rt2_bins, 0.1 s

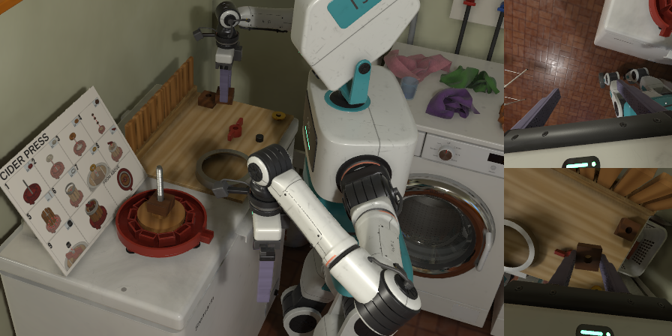R 324 -519 126, 0 -1 -100, -15 -99 1, 51. L 270 340 259, 0 0 -100, 0 -100 0, 128. Base. Camera 377 1271 1243, -6 -78 -62, -100 5 5

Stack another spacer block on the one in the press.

0 134 145 134 129 128 141 173 128 128 128 128 128 128 0 128 128 128
